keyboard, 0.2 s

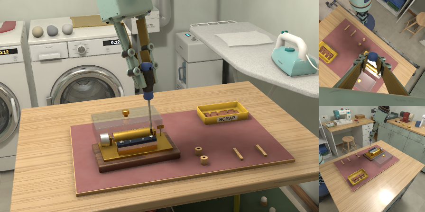R -51 401 1077, 23 94 -25, -70 -2 -72, 30. Camera 652, -1 41 91, 100 3 0

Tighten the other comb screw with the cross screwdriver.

> x30
